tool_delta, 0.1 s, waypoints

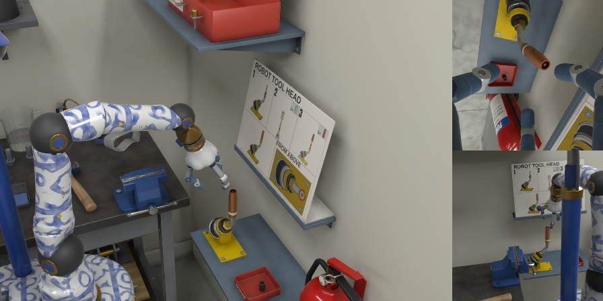R -24 884 1238, 34 92 21, 91 -37 16, 68, tips 0 -43 146, 36 21 146, -36 21 147. Camera 1212, 1 54 84, 100 -1 0

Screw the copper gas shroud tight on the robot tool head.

R493483480489505496501t500500500i500500500m499500500
